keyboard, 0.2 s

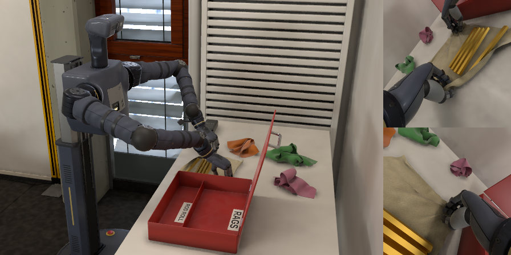R 133 933 1700, 3 100 1, 99 -3 -11, 6, tips 15 36 123, 21 58 125, 4 58 125, -12 54 122, -28 56 109. L 76 931 1948, 2 100 -2, -72 2 69, 15, tips 15 -31 125, 21 -59 126, 4 -62 126, -13 -61 122, -28 -65 109. Base. Camera 1747, 0 38 93, 100 0 0

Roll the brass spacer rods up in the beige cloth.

R> z3 ring 0 -1 0 little 0 -1 0 L> x9 thumb 0 -3 0 index 0 4 0 middle 0 3 0 ring 0 4 0 little 0 3 0
